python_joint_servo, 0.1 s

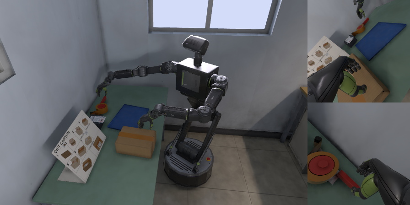R joints 22 67 -5 46 57 -50 9, 414 -771 100, 1 -1 -100, 71 -70 1, 46, tips 15 16 124, 21 77 125, 4 77 125, -13 78 122, -27 80 110. L joints 76 13 -84 77 86 -54 -16, 509 -89 154, 1 0 -100, -25 97 0, 50, tips 15 -14 124, 21 -79 126, 4 -79 125, -12 -80 122, -27 -82 110. Torso joints 427. Base. Camera 1338 748 1177, -61 -56 -57, -67 74 -1
right.servo_j([0.386, 1.169, -0.088, 0.802, 0.989, -0.880, 0.151])
right.gripper.move(0.046)
right.move_thumb(0.015, 0.016, 0.124)
right.move_index(0.021, 0.077, 0.125)
right.move_middle(0.004, 0.077, 0.125)
right.move_ring(-0.013, 0.078, 0.122)
right.move_little(-0.027, 0.080, 0.110)
left.servo_j([1.335, 0.229, -1.462, 1.345, 1.493, -0.934, -0.273])
left.gripper.move(0.050)
left.move_thumb(0.015, -0.014, 0.124)
left.move_index(0.021, -0.079, 0.126)
left.move_middle(0.004, -0.079, 0.125)
left.move_ring(-0.012, -0.080, 0.122)
left.move_little(-0.027, -0.082, 0.110)
torso.move(0.427)
base.move(0.000, 0.000, 0.000)

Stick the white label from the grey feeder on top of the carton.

right.servo_j([0.388, 1.172, -0.087, 0.806, 0.990, -0.887, 0.153])
right.move_index(0.020, 0.077, 0.125)
right.move_ring(-0.012, 0.078, 0.122)
right.move_little(-0.028, 0.080, 0.110)
left.gripper.move(0.051)
left.move_index(0.021, -0.079, 0.125)
left.move_middle(0.004, -0.079, 0.126)
left.move_little(-0.028, -0.082, 0.110)
